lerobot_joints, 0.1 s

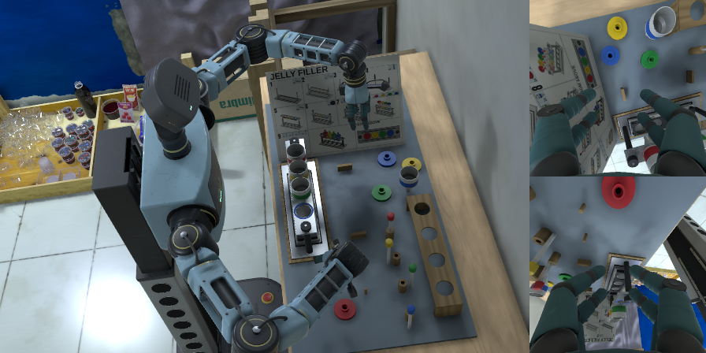R joints 98 69 -112 117 -65 60 24, 386 -172 170, -12 50 -86, -98 -22 1, 30, tips 18 -23 131, 19 23 131, -19 24 131, -19 -23 131. L joints 81 55 -77 90 -92 89 -69, 532 269 213, 6 -12 -99, -24 -96 10, 57, tips 18 37 131, 19 -37 131, -19 -37 131, -19 36 131. Torso joints 739. Base. Camera 335 -988 1601, -6 62 -79, 99 -8 -14
{"right_j1.pos": 98.1, "right_j2.pos": 69.4, "right_j3.pos": -111.8, "right_j4.pos": 117.4, "right_j5.pos": -64.9, "right_j6.pos": 60.4, "right_j7.pos": 24.5, "right_grip.pos": 27, "right_thumb_x.pos": 18.5, "right_thumb_y.pos": -23.3, "right_thumb_z.pos": 131.5, "right_index_x.pos": 18.6, "right_index_y.pos": 23.1, "right_index_z.pos": 131.4, "right_middle_x.pos": -18.6, "right_middle_y.pos": 23.5, "right_middle_z.pos": 131.0, "right_ring_x.pos": -18.6, "right_ring_y.pos": -23.4, "right_ring_z.pos": 131.3, "left_j1.pos": 80.7, "left_j2.pos": 54.6, "left_j3.pos": -76.6, "left_j4.pos": 90.0, "left_j5.pos": -91.8, "left_j6.pos": 88.6, "left_j7.pos": -69.2, "left_grip.pos": 51, "left_thumb_x.pos": 18.4, "left_thumb_y.pos": 37.1, "left_thumb_z.pos": 130.6, "left_index_x.pos": 18.6, "left_index_y.pos": -36.6, "left_index_z.pos": 130.9, "left_middle_x.pos": -18.6, "left_middle_y.pos": -36.6, "left_middle_z.pos": 131.1, "left_ring_x.pos": -18.6, "left_ring_y.pos": 36.4, "left_ring_z.pos": 130.8, "t1.pos": 738.9, "forward.pos": 0.0, "left.pos": 0.0, "turn_left.pos": 0.0}

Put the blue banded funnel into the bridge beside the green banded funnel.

{"right_j1.pos": 92.2, "right_j2.pos": 71.9, "right_j3.pos": -113.3, "right_j4.pos": 109.3, "right_j5.pos": -63.1, "right_j6.pos": 60.6, "right_j7.pos": 9.5, "right_grip.pos": 27, "right_thumb_x.pos": 18.5, "right_thumb_y.pos": -23.4, "right_thumb_z.pos": 131.5, "right_index_x.pos": 18.6, "right_index_y.pos": 23.5, "right_index_z.pos": 131.5, "right_middle_x.pos": -18.6, "right_middle_y.pos": 23.2, "right_middle_z.pos": 131.3, "right_ring_x.pos": -18.6, "right_ring_y.pos": -23.4, "right_ring_z.pos": 131.4, "left_j1.pos": 80.6, "left_j2.pos": 52.0, "left_j3.pos": -77.0, "left_j4.pos": 87.5, "left_j5.pos": -91.9, "left_j6.pos": 87.0, "left_j7.pos": -56.6, "left_grip.pos": 52, "left_thumb_x.pos": 18.4, "left_thumb_y.pos": 37.3, "left_thumb_z.pos": 130.6, "left_index_x.pos": 18.6, "left_index_y.pos": -36.9, "left_index_z.pos": 131.0, "left_middle_x.pos": -18.6, "left_middle_y.pos": -37.0, "left_middle_z.pos": 131.1, "left_ring_x.pos": -18.6, "left_ring_y.pos": 36.8, "left_ring_z.pos": 130.8, "t1.pos": 738.8, "forward.pos": 0.0, "left.pos": 0.0, "turn_left.pos": 0.0}
